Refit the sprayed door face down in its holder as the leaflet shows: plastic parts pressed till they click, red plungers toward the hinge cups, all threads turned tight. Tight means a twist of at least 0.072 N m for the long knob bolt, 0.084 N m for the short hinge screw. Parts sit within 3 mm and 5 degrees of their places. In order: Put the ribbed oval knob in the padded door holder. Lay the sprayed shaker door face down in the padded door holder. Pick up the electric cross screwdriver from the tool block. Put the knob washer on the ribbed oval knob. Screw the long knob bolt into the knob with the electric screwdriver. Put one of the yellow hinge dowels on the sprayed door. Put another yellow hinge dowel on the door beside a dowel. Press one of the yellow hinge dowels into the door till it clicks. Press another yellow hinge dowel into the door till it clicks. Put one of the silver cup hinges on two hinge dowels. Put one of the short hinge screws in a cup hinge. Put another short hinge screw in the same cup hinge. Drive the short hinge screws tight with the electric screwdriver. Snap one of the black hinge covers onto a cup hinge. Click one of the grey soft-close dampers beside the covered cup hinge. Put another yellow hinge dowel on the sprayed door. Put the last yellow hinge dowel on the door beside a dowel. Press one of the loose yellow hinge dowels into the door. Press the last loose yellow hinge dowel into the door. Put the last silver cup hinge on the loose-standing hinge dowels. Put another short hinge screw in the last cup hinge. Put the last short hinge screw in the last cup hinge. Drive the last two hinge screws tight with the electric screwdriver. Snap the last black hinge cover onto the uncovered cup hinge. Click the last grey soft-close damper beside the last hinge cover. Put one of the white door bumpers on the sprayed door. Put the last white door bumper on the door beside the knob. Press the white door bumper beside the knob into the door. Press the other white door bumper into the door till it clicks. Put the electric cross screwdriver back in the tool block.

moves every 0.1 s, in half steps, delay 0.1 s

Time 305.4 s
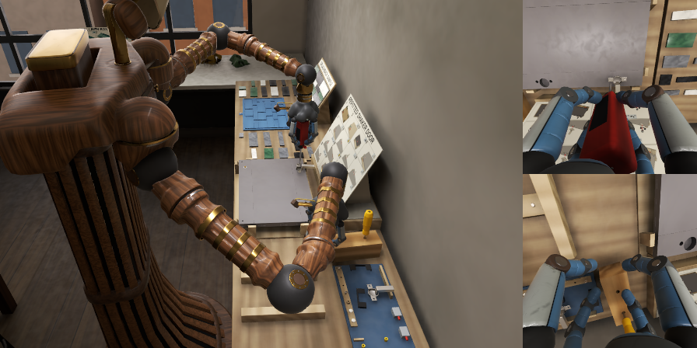C535 R554745505499599515577491563070t500456679i543500679m500546679r461500679e515687399 L542717623500600499428500570035t500529677i530497677m502474677r475498676e453624674

R525506455504490499500t500506500i494500500m500494500r505500500
R530508460502490499500t500506500i494500500m500494500r505500500e487506488
R536510464499492498500t500506500i494500500m500494500r505500500e492508496 Lt499476486i466499479m501535477r535499477
R539510473499494498500t500506500i494500500m500494500r505500500e501502502
R544510480499496498500t500506500i494500500m500494500r505500500e509496507
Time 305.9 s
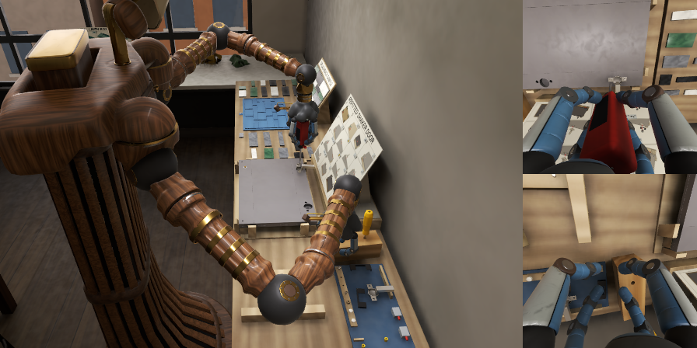C535 R562748494499599517570489570051t500466679i534500679m500537679r468500679e510688393 L542717622500600499428500570035t500529677i530497677m502474677r475498676e453624674

R547512488t500506500i494500500m500494500r505500500e514496514
R544514493t500506500i494500500m500494500r505500500e517496519
R541512496t500506500i494500500m500494500r506500500e517496519
R539510497t500506500i494500500m500494500r506500500e515498520
R531512498t500506499i494500499m500493499r506500499e513500519
